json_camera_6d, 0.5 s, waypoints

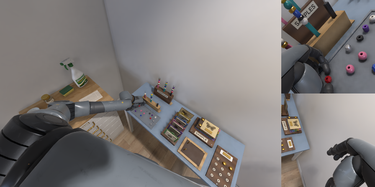R 708 230 74, 1 80 60, 13 -59 80, 96, tips 17 -13 122, 29 106 123, 6 107 125, -18 107 121. L -11 110 865, 0 60 80, -87 40 -30, 11, tips 17 -27 108, 26 -65 109, 6 -44 75, -13 -40 67. Base. Head 22 53. Camera 1559, 0 -60 -80
{"right": {"position": [0.708, 0.230, 0.074], "rotation": [-0.992, -0.065, 0.110, 0.127, -0.592, 0.796], "gripper": 0.096, "thumb": [0.017, -0.013, 0.122], "index": [0.029, 0.106, 0.123], "middle": [0.006, 0.107, 0.125], "ring": [-0.018, 0.107, 0.121]}, "left": {"position": [-0.011, 0.110, 0.865], "rotation": [0.500, 0.693, -0.519, -0.866, 0.401, -0.300], "gripper": 0.011, "thumb": [0.017, -0.027, 0.108], "index": [0.026, -0.065, 0.109], "middle": [0.006, -0.044, 0.075], "ring": [-0.013, -0.040, 0.067]}, "base": [0.000, 0.000, 0.000], "head": [0.381, 0.923]}

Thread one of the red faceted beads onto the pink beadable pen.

{"right": {"position": [0.708, 0.230, 0.074], "rotation": [-0.992, -0.064, 0.111, 0.127, -0.597, 0.792], "gripper": 0.096, "thumb": [0.017, -0.013, 0.122], "index": [0.029, 0.106, 0.124], "middle": [0.006, 0.107, 0.125], "ring": [-0.018, 0.107, 0.121]}, "left": {"position": [-0.011, 0.111, 0.866], "rotation": [0.503, 0.693, -0.516, -0.864, 0.405, -0.299], "gripper": 0.002, "thumb": [0.017, -0.032, 0.108], "index": [0.024, -0.056, 0.109], "middle": [0.006, -0.044, 0.075], "ring": [-0.013, -0.040, 0.066]}, "base": [0.000, 0.000, 0.000], "head": [0.380, 0.922]}
